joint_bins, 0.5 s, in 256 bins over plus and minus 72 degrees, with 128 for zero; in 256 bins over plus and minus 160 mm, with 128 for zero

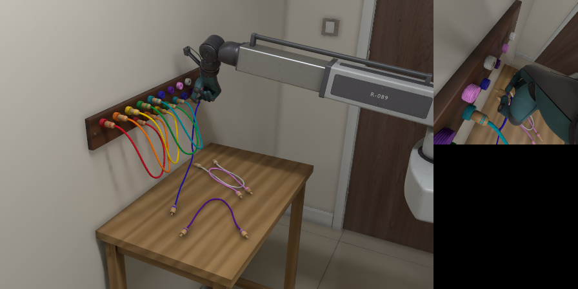R joints 2 97 245 -19 -80 103, 854 -71 261, 39 30 -87, -6 -93 -35, 0, tips 18 36 106, 19 58 104, 7 32 70, -8 29 64, -17 31 55. Torso joints 703. Base. Camera 188 1267 784, 36 -83 -42, -91 -40 1

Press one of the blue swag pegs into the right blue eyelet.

128 129 138 127 128 128 0 128 128 128 128 128 128 128 128 128 128 128 128 128 128 128 128 128 128 128
